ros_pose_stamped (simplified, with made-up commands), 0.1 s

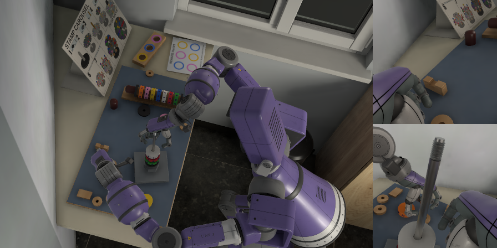R 512 -26 143, -1 34 -94, 100 5 0, 34, tips 16 13 111, 16 80 111, 6 44 73, -10 40 65. L 661 35 32, -19 -28 -94, -82 58 0, 27, tips 16 -18 107, 16 -75 108, 6 -44 74, -10 -40 66. Base. Camera 390 740 1539, 2 -54 -84, -97 -21 12
right_pose: {position: {x: 0.5118, y: -0.0262, z: 0.1427}, orientation: {x: -0.678, y: -0.715, z: -0.121, w: 0.124}}
right_gripper: {position: 0.0338}
right_thumb: {thumb_x: 0.0156, thumb_y: 0.0133, thumb_z: 0.1110}
right_index: {index_x: 0.0155, index_y: 0.0804, index_z: 0.1114}
right_middle: {middle_x: 0.0063, middle_y: 0.0436, middle_z: 0.0729}
right_ring: {ring_x: -0.0099, ring_y: 0.0400, ring_z: 0.0654}
left_pose: {position: {x: 0.6606, y: 0.0347, z: 0.0325}, orientation: {x: 0.453, y: -0.875, z: 0.080, w: 0.152}}
left_gripper: {position: 0.0266}
left_thumb: {thumb_x: 0.0162, thumb_y: -0.0180, thumb_z: 0.1068}
left_index: {index_x: 0.0163, index_y: -0.0753, index_z: 0.1078}
left_middle: {middle_x: 0.0064, middle_y: -0.0439, middle_z: 0.0738}
left_ring: {ring_x: -0.0099, ring_y: -0.0401, ring_z: 0.0657}
base: {forward: 0.0000, left: 0.0000, turn_left: 0.000}

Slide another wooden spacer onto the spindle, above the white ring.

right_pose: {position: {x: 0.5210, y: -0.0793, z: 0.1397}, orientation: {x: -0.693, y: -0.700, z: -0.123, w: 0.122}}
right_gripper: {position: 0.0286}
right_thumb: {thumb_x: 0.0166, thumb_y: 0.0173, thumb_z: 0.1060}
right_index: {index_x: 0.0165, index_y: 0.0764, index_z: 0.1074}
right_middle: {middle_x: 0.0063, middle_y: 0.0441, middle_z: 0.0740}
right_ring: {ring_x: -0.0097, ring_y: 0.0399, ring_z: 0.0666}
left_pose: {position: {x: 0.6601, y: 0.0347, z: 0.0324}, orientation: {x: 0.453, y: -0.875, z: 0.080, w: 0.152}}
left_gripper: {position: 0.0270}
left_thumb: {thumb_x: 0.0158, thumb_y: -0.0180, thumb_z: 0.1073}
left_index: {index_x: 0.0163, index_y: -0.0746, index_z: 0.1076}
left_middle: {middle_x: 0.0065, middle_y: -0.0440, middle_z: 0.0736}
left_ring: {ring_x: -0.0099, ring_y: -0.0402, ring_z: 0.0654}
base: {forward: -0.0002, left: 0.0002, turn_left: 0.000}
